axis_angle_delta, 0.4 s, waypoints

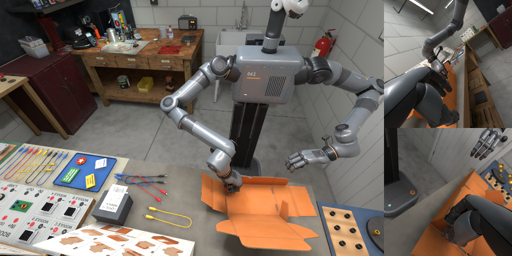R 487 -133 42, 5 -23 -97, -19 95 -24, 0, tips 16 40 123, 24 54 123, 6 54 123, -13 53 120. L 376 159 94, 12 -42 -90, -24 86 -44, 41, tips 17 -18 124, 26 -76 125, 6 -76 125, -15 -76 121. Base. Camera 920 -190 831, -70 -15 -70, -16 99 -4

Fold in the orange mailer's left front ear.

right position: 0.1 -0.2 -1.1; rotation: -0.69 0.65 -0.32 0.6; gripper: 0.0; thumb: 0.6 3.2 -1.8; index: -0.2 -1.8 -0.9; middle: 0.0 -0.7 -0.3; ring: 0.0 -0.3 -0.1
left position: 0.8 -0.3 -4.9; rotation: -0.58 0.51 -0.64 0.7; thumb: -0.1 0.0 0.0; index: 0.0 0.1 0.0; middle: 0.0 0.1 0.0; ring: 0.0 0.1 0.0
base: 0.0 0.0 0.0
